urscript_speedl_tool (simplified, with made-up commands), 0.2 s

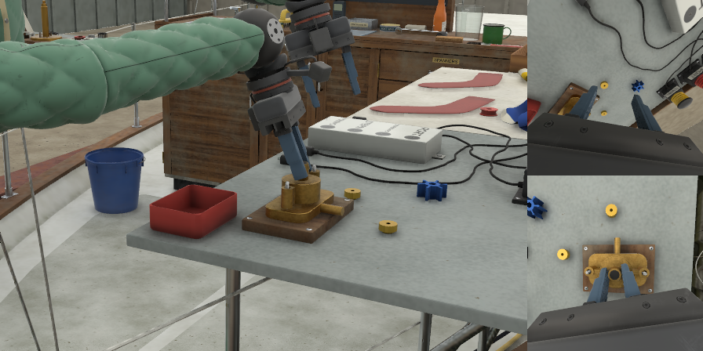R 63 340 1152, 36 93 -9, -24 0 -97, 23. L 127 261 1339, 32 93 -15, 95 -31 8, 62. Camera 424, 0 29 96, 100 -2 0

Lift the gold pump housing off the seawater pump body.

right: speedl(in_tool([0.036, 0.001, -0.079, 0.00, 0.00, 0.00]), a=5)
right: rq_move(255)
left: speedl(in_tool([0.000, 0.000, 0.000, 0.00, 0.00, 0.00]), a=5)
left: rq_move(112)
